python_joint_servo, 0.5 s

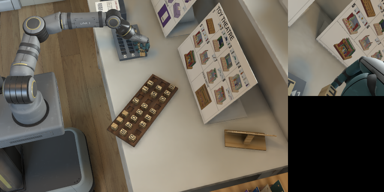R joints -77 80 -90 87 63 49 16, 578 170 67, 7 -14 -99, 92 -36 11, 9, tips 13 23 104, 13 53 105, 6 37 53. Torso joints 403. Base. Camera 290 -796 1255, 16 52 -84, 97 -26 3
arm.servo_j([-1.342, 1.388, -1.571, 1.512, 1.095, 0.863, 0.282])
arm.gripper.move(0.009)
arm.move_thumb(0.013, 0.023, 0.104)
arm.move_index(0.013, 0.053, 0.105)
arm.move_middle(0.006, 0.037, 0.053)
torso.move(0.403)
base.move(0.000, 0.000, 0.000)

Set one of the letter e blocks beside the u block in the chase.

arm.servo_j([-1.343, 1.458, -1.579, 1.130, 1.025, 0.923, 0.408])
arm.gripper.move(0.000)
arm.move_thumb(0.013, 0.033, 0.102)
arm.move_index(0.014, 0.044, 0.102)
arm.move_middle(0.006, 0.037, 0.054)
